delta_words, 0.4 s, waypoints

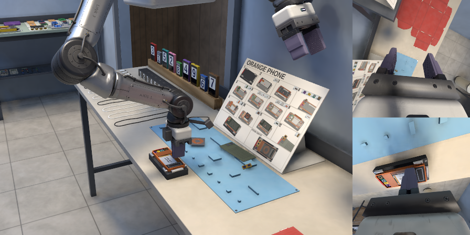R 5 587 1043, 0 100 0, 38 0 -93, 0. L 303 204 843, 37 83 -42, -76 1 -65, 63. Base. Camera 645, 0 41 91, 100 0 0

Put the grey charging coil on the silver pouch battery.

R right 38 up 3 away 96 cw 15 open 47 L down 1 away 1 B500500500
